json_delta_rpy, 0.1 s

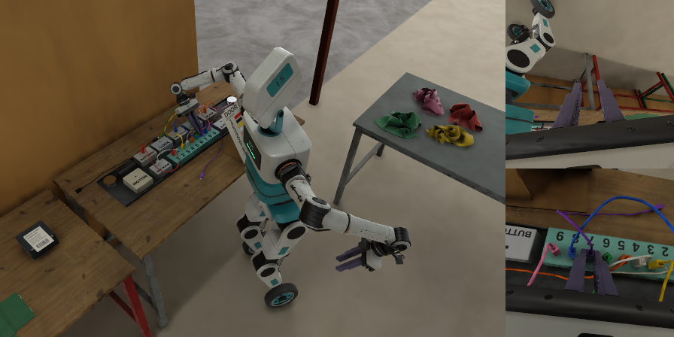R 251 -495 71, -30 51 -80, 86 50 0, 14. L -2 556 225, 50 -30 -81, 52 85 0, 31. Base. Camera 623 1131 1496, -28 -64 -72, -93 35 5

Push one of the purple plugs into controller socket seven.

{"right": {"grip": 0.00}}
